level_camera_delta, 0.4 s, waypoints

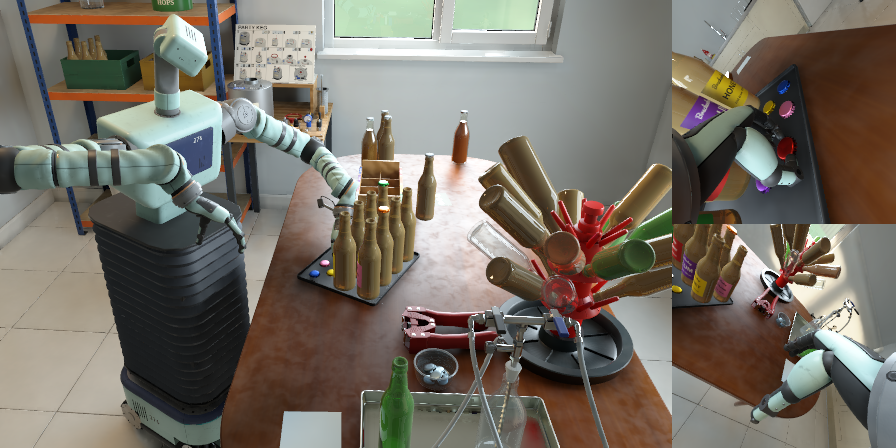R -248 621 1019, 1 100 0, 97 -1 -24, 81, tips 13 -10 103, 18 89 104, 3 90 105. L 2 897 1403, 0 100 0, 13 0 99, 15, tips 14 -20 91, 15 -57 91, 6 -36 57. Base. Camera 899, 0 49 87, 100 0 0

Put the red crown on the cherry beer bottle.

R501500500 L499492500500500500485t500493498i501508498m500500497 B500500500
